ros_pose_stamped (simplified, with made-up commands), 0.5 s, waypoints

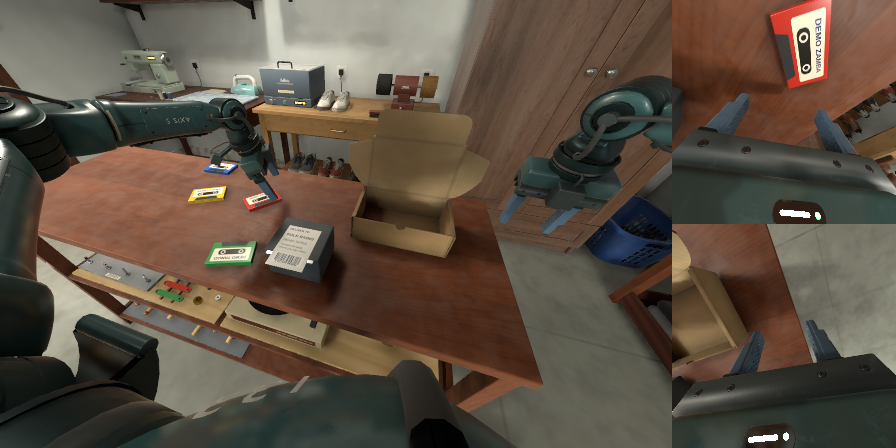R 531 -229 135, 17 -3 -98, -14 -99 0, 60. L 591 360 79, 29 -17 -94, 89 41 20, 92. Base. Head 17 41. Camera 110 25 415, 72 22 -66, 29 -96 0
right_pose: {position: {x: 0.5313, y: -0.2294, z: 0.1347}, orientation: {x: 0.994, y: -0.069, z: 0.088, w: 0.007}}
right_gripper: {position: 0.0598}
left_pose: {position: {x: 0.5906, y: 0.3599, z: 0.0791}, orientation: {x: 0.545, y: 0.821, z: 0.007, w: 0.170}}
left_gripper: {position: 0.0922}
base: {forward: 0.0000, left: 0.0000, turn_left: 0.000}
head: {pan: 0.299, tilt: 0.721}

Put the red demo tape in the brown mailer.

right_pose: {position: {x: 0.5315, y: -0.2292, z: 0.1342}, orientation: {x: 0.994, y: -0.069, z: 0.088, w: 0.007}}
left_pose: {position: {x: 0.5865, y: 0.4209, z: 0.0719}, orientation: {x: 0.334, y: 0.926, z: -0.052, w: 0.167}}
